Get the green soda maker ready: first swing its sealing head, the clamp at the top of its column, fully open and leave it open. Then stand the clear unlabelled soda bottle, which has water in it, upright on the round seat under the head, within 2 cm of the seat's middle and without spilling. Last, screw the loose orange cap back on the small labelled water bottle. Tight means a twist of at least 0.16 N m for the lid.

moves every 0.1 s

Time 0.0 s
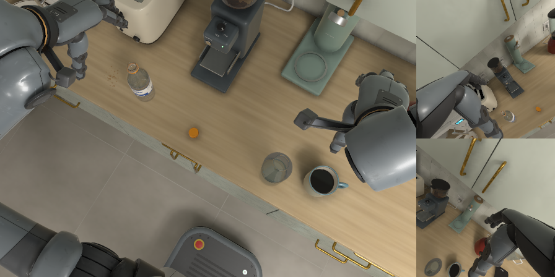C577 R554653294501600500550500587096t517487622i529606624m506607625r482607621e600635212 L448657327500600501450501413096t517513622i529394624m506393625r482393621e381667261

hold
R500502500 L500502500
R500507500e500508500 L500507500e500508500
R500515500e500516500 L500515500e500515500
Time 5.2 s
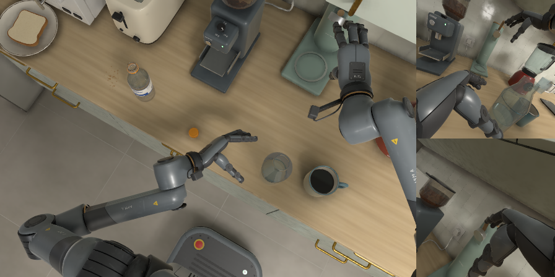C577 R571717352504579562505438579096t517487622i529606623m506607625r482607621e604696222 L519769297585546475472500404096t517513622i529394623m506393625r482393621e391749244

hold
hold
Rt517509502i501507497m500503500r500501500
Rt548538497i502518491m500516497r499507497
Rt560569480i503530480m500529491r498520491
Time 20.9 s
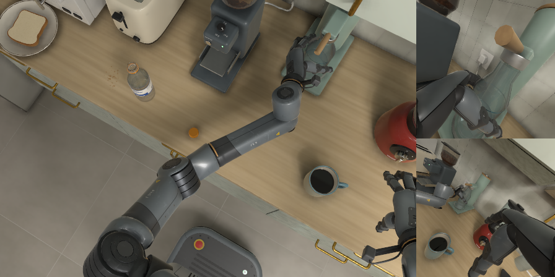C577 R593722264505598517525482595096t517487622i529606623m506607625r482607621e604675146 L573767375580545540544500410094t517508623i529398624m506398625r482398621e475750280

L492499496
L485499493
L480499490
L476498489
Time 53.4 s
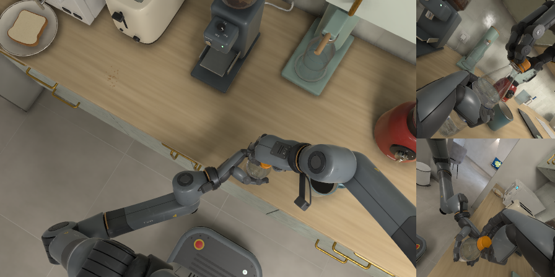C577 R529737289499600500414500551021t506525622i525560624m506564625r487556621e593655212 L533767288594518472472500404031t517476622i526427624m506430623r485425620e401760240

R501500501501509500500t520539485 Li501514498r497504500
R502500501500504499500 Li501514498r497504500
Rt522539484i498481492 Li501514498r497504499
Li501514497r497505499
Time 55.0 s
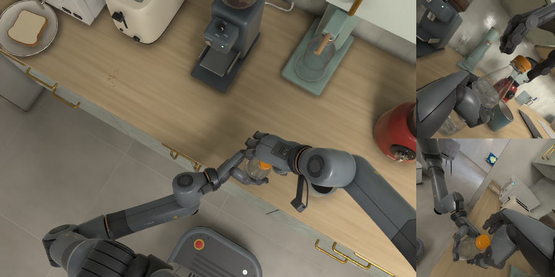C577 R529737289500600500417500556059t516509623i527585625m506585625r484584621e593653211 L532767288595518473473500404031t516476622i526428623m506430623r485425620e401760238

Rt501499500 Li501513498r497504499
Li501513498r497504500
Li501513498r497504500
Li501513498r497504500
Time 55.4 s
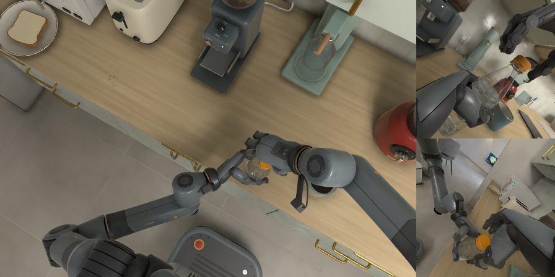C577 R529737289500600500417500556060t516508623i527585625m506585625r484585621e593653211 L532767288595518473473500404031t517476622i526428623m506430623r485425620e401760238

Li501513498r497504499
Li501513498r497504499
R499496499 Li501513498r497504499
R499489499 Li501513498r497504499
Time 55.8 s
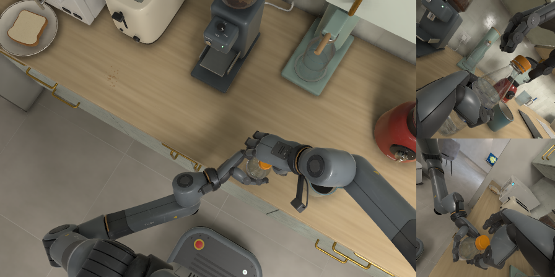C577 R529736289500600500417500556060t517508623i527585625m506585625r484585621e592653210 L532767288595518473473500404031t517476622i526428623m506430623r485425620e401760238

R501482499 Li501513498r497504499
R505476498 Li501513498r497504500
R514474496 L494499504500499500500i501513498r497504500
R526475492 L484499512500496500500i501513498r497504500
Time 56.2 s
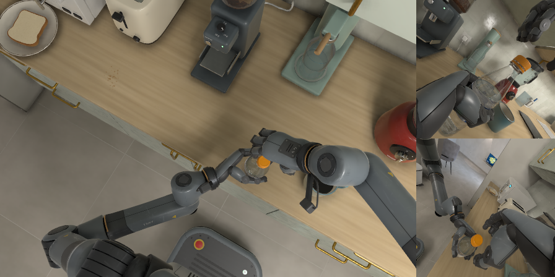C577 R533726288500600500417500556060t517508623i527585625m506585625r484585621e593650205 L530767289595517475474500403031t517476622i526428623m506430623r485425620e401760238

R535475489 L474499520500493500500i501513498r497504499
R537476487 L465499527500491500500i501513498r497504499
R534478489e513506475 L460499531500491499500i501513498r497504499
R526483492 L458499532500490499500i501513498r497504499
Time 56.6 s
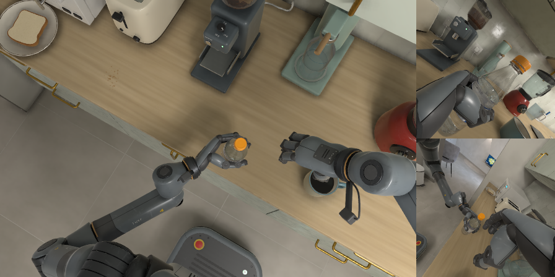C577 R547717283500600501417499556060t517508623i527585625m506585625r484585621e598651193 L518767300598516485485500401031t517476622i526428623m506430623r485425620e397758229

R516490495 L459499532499489500500i501513498r497504500
R507496498 L459499532499490500500i501513498r497504500
L459500533500490499500i501513498r497504500
L459500532500489499500i501513498r497504499e504502488
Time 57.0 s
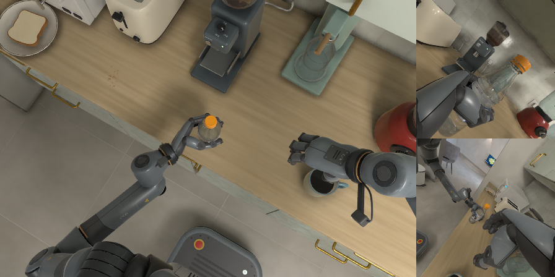C577 R551715282500600500417500556060t517508623i527585625m506585625r484585621e600651190 L498767317599514502502499400031t517476622i526428623m506430623r485425620e395756223

L459499532499489499500i501513498r497504499
L460499531499490500500i501513498r497504499
L460499532500490500500i501513498r497504499
L460499531500490499500i501513498r497504499
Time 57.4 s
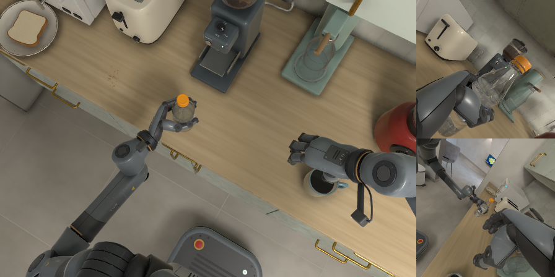C577 R551715282500600500417500556060t517508623i527585625m506585625r484585621e600651190 L480767332598513517517498401031t517476622i526428623m506430623r485425620e396756221

L460499531500489499500i501513498r497504500
L460499532500489500500i501513498r497504500
L460498532499490500500i501513498r497504500
L460498532499490500500i501513498r497504499
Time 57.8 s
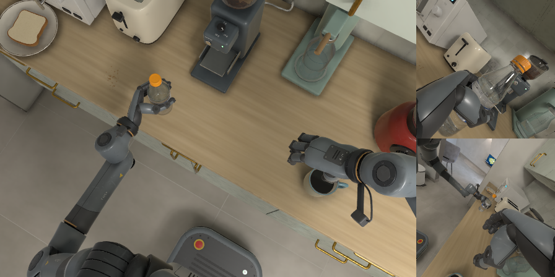C577 R551715282500600500417500556060t517508623i527585625m506585625r484585621e600651190 L462766346594512531531497405031t517476622i526428623m506430623r485425620e396756224

L462500530500490499500i501513498r497504499
L465502527500490499500i501513498r497504499
L475504519500493500500i501513498r497504499
L489506509i501513498r497504500
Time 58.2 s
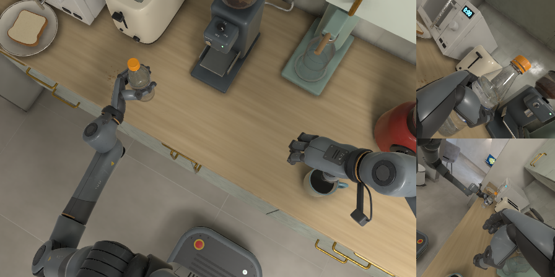C577 R551715282500600500417500556060t517508623i527585625m506585625r484585621e600651190 L449768357590511542542497409031t517476622i526428623m506430623r485425620e397758228

L498506501i501513498r497504500
L501502499i501513498r497504500
Li501513498r497504499
L501499499499499501500i501513498r497504499
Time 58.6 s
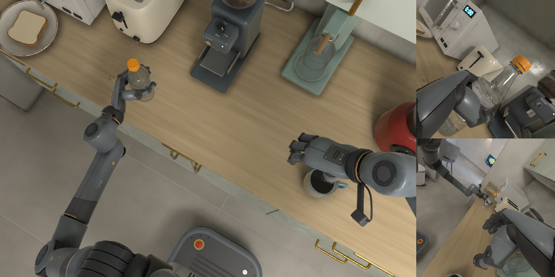C577 R551715282500600500417500556060t517508623i527585625m506585625r484585621e600651190 L449769357590511542542497409031t517476622i526428623m506430623r485425620e398759228

Li501513498r497504499
L500499499500500500500i501513498r497504499
Li501513498r497504499
Li501513498r497504500
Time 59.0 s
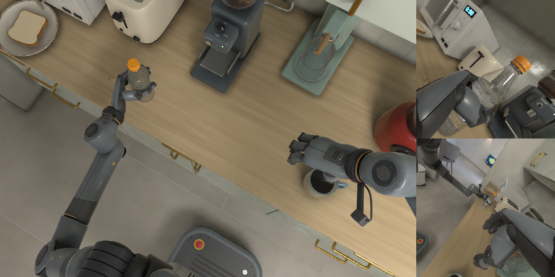C577 R551715282500600500417500556060t517508623i527585625m506585625r484585621e600651190 L449769357590511542543496410031t517476622i526428623m506430623r485425620e398759228

Li501513498r497504500
Li501513498r497504500
L500498499i501513498r497504499
Li501513498r497504499
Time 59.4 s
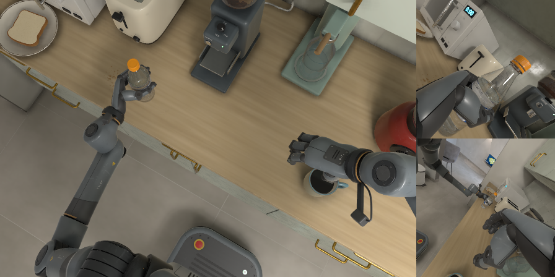C577 R551715282500600500417500556060t517508623i527585625m506585625r484585621e600651190 L449769357590511542543496410031t517476622i526428623m506430623r485425620e398759228

Li501513498r497504499
R500499499 Li501513498r497504499
Li501513498r497504500
Li501513498r497504500
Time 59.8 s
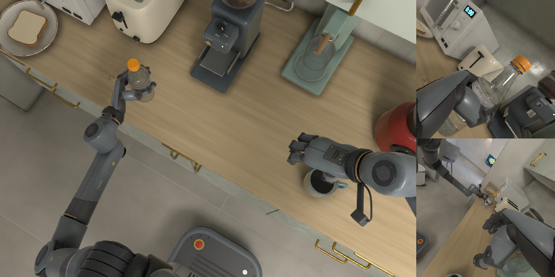C577 R551715282500600500417500556060t517508623i527585625m506585625r484585621e599651190 L449769357590511542543496410031t517476622i526428623m506430623r485425620e398759228

L500504499501500499500i501513498r497504500e509507499
L500509499502500498500i501513498r497504499
L501509499i501513498r497504499
L501506499i501513498r497504499
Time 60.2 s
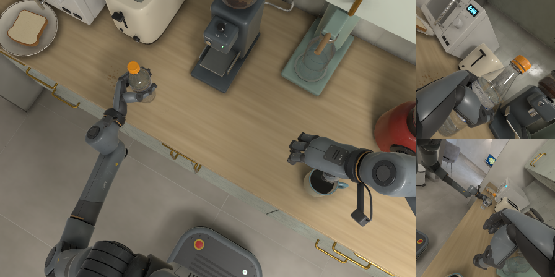C577 R551715282500600500417500556060t517508623i527585625m506585625r484585621e599651190 L449772357590508542543497410031t517476622i526428623m506430623r485425620e403762227

L501503499i501513498r497504499
R500500499 L500503499i501513498r497504500
Li501513498r497504500
Li501513498r497504500
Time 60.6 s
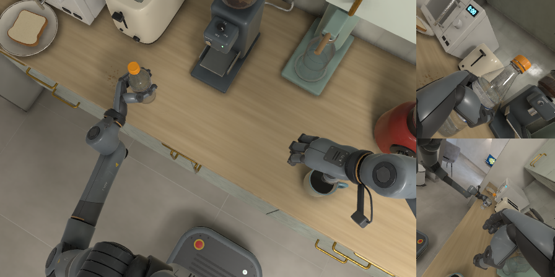C577 R551715282500600500417500556060t517508623i527585625m506585625r484585621e600651190 L449772356590508542543498410031t518476622i526428623m506431623r485426620e403763227

L500503501t502484497i500510499m500502499r499503499
Lt500495499i500503500m500501500r499501500
Lt499500500i500499500m500499500r500499500
Lt500501500i500499500m500498500r500498500
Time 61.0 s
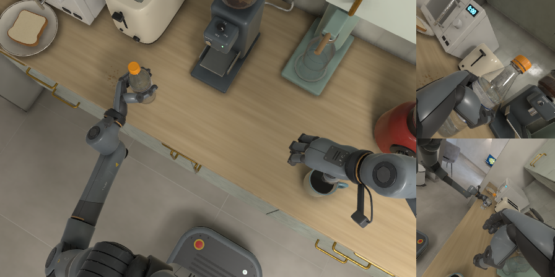C577 R551715282500600500417500556060t517508623i527585625m506585625r484585621e600651190 L449773357590509542543498410035t518479622i526426623m506430623r485425620e403763227

Li500499500m500497500r500497500
Lt500501500i500499500m500497500r500497500
Lt499504500i500495500m500492500r499494500
L500502501500500499500t499513501i501487501m500487501r499489500
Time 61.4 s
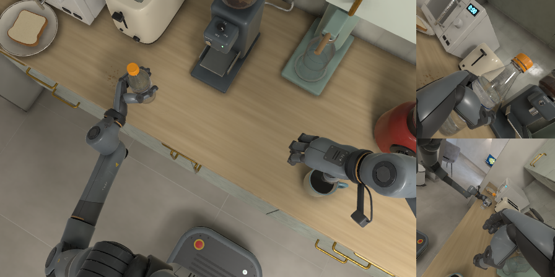C577 R551715282500600500417500556060t517508623i527585625m506585625r484585621e600651190 L449773357590509542543497410043t518483622i526422624m506424623r484420620e403763227

Lt499522501i502479501m500482501r499485500
L500499500t499522501i502480501m500481501r498483500
Lt500519499i501487500m500481500r499484500
Lt500513498i501492499m500484500r499486500
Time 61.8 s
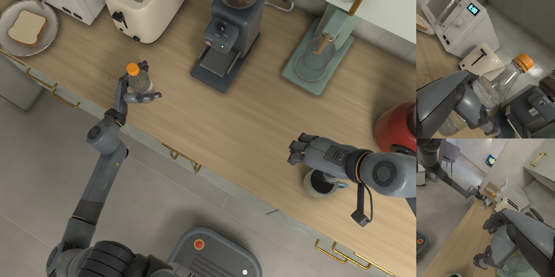C577 R551715282500600500417500556060t517508623i527585625m506585625r484585621e600651190 L449773357590508542543497410092t517508623i528400625m506401625r483399621e404763227

Li501494499
Lt500503499m500495500
Li500497499
hold
hold
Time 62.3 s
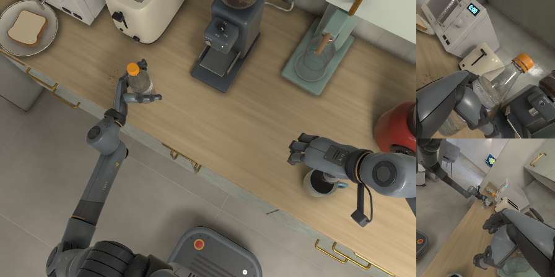C577 R551715282500600500417500556060t517508623i527585625m506585625r484585621e600651190 L449773357590508542543497410096t517513622i529394623m506393625r482393621e404763227

hold
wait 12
L499500499
L494499497
L488499494
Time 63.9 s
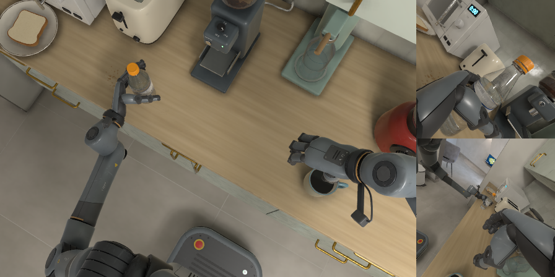C577 R551715282500600500417500556060t517508623i527585625m506585625r484585621e600651190 L447773356590508542543497410096t517513622i529394623m506393625r482393621e403762227

L482498492
L477497489
L474495487
L470493486
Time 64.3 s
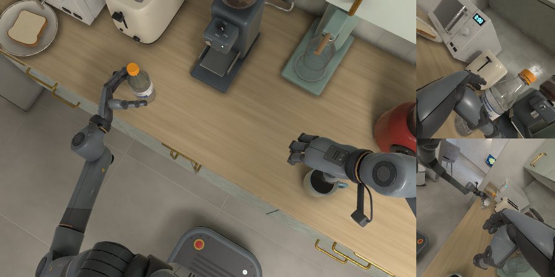C577 R551715282500600500417500556060t517508623i527585625m506585625r484585621e600651190 L437772351590508542543497410096t517513622i529394623m506393625r482393621e399759222

L465489484
L462486482
L467488484e490486485
L477491489e495492490
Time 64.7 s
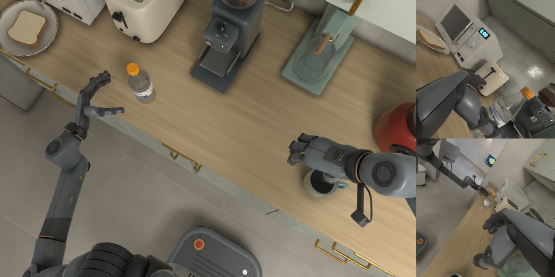C577 R551715282500600500417500556060t517508623i527585625m506585625r484585621e600651190 L423766344590508542543497410096t517513622i529394623m506393625r482393621e393752215

L489496495
L497499499
hold
hold
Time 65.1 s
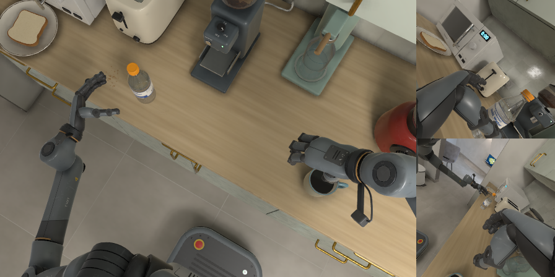C577 R551715282500600500417500556060t517508623i527585625m506585625r484585621e600651190 L421766344590508542543497410096t517513622i529394623m506393625r482393621e392751214

hold
hold
hold
hold
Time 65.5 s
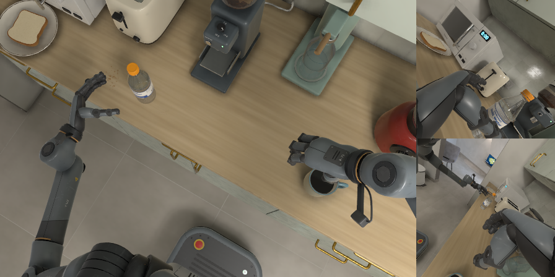C577 R551715282500600500417500556060t517508623i527585625m506585625r484585621e600651190 L421766344590508542543497410096t517513622i529394623m506393625r482393621e392751214

hold
hold
hold
hold
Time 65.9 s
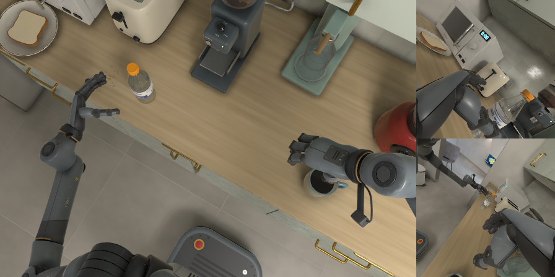C577 R551715282500600500417500556060t517508623i527585625m506585625r484585621e600651190 L421766344590508542543497410096t517513622i529394623m506393625r482393621e392751214

hold
hold
hold
hold
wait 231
done
